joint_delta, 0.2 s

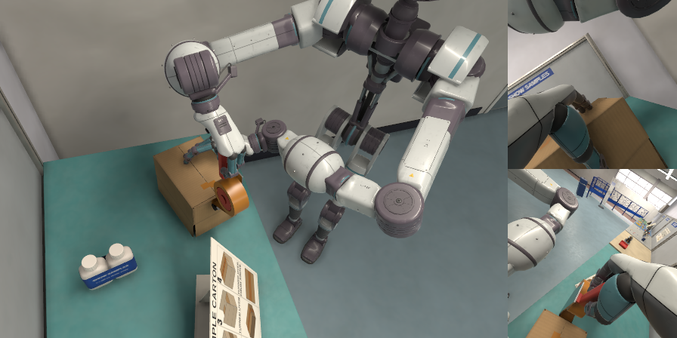R joints 72 39 -39 101 87 -97 -19, 641 -144 387, -6 -8 -100, 30 95 -9, 17, tips 21 39 153, 29 76 154, 6 76 153. L joints 83 12 -107 113 -9 -65 96, 545 -298 163, 46 -37 -81, -64 49 -59, 119, tips 21 14 152, 30 -126 155, 6 -131 155. Torso joints 563. Base. Camera 1120 205 1137, -54 -29 -79, -60 79 11

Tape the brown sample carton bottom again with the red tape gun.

R506513518500523490492485t501531488i500481493m501488496 L502497499497514499495488t500500500i500514503m500500500 B500500500
